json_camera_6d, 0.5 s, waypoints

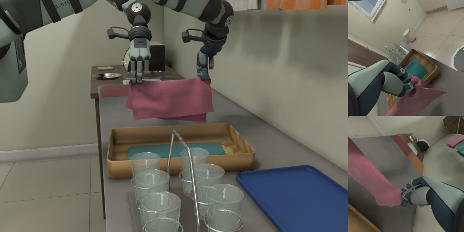R 86 -110 953, 0 96 29, -14 -29 95, 0, tips 14 47 101, 19 54 105, 4 27 98, -8 36 47. L -101 -96 910, 0 96 29, -14 -29 95, 0, tips 13 -27 104, 20 -37 104, 5 -34 103, -8 -36 47. Base. Camera 342, 0 -96 -29
{"right": {"position": [0.086, -0.110, 0.953], "rotation": [-0.990, 0.045, -0.130, -0.137, -0.289, 0.947], "gripper": 0.000, "thumb": [0.014, 0.047, 0.101], "index": [0.019, 0.054, 0.105], "middle": [0.004, 0.027, 0.098], "ring": [-0.008, 0.036, 0.047]}, "left": {"position": [-0.101, -0.096, 0.910], "rotation": [-0.991, 0.036, -0.130, -0.135, -0.288, 0.948], "gripper": 0.000, "thumb": [0.013, -0.027, 0.104], "index": [0.020, -0.037, 0.104], "middle": [0.005, -0.034, 0.103], "ring": [-0.008, -0.036, 0.047]}, "base": [0.000, 0.000, 0.000]}

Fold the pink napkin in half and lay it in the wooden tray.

{"right": {"position": [0.086, -0.091, 0.961], "rotation": [-0.991, 0.045, -0.130, -0.137, -0.290, 0.947], "gripper": 0.000, "thumb": [0.017, 0.065, 0.089], "index": [0.018, 0.042, 0.101], "middle": [0.003, 0.025, 0.097], "ring": [-0.008, 0.036, 0.047]}, "left": {"position": [-0.102, -0.078, 0.919], "rotation": [-0.991, 0.036, -0.130, -0.135, -0.289, 0.948], "gripper": 0.000, "thumb": [0.016, -0.056, 0.091], "index": [0.014, -0.025, 0.097], "middle": [0.003, -0.024, 0.096], "ring": [-0.008, -0.035, 0.047]}, "base": [0.000, 0.000, 0.000]}
